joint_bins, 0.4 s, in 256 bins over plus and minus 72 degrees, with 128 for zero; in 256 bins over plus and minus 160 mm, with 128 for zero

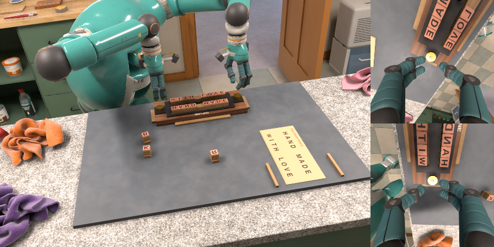R joints 122 79 -73 131 111 -90 120, 372 -175 967, 0 0 -100, 77 -64 0, 28, tips 0 -23 146, 12 22 147, -12 22 147. L joints 121 38 -72 73 -82 97 -140, 564 19 963, 0 -1 -100, -92 39 -1, 28, tips 0 23 146, 12 -22 147, -12 -22 147. Torso joints 390. Base. Camera 1116 -920 1605, -52 61 -60, 80 60 -9

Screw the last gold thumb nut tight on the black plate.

135 137 136 129 142 119 125 130 128 113 128 128 143 128 128 143 128 135 129 130 115 130 136 117 131 128 143 128 128 113 128 128 113 128 128 128 128 128
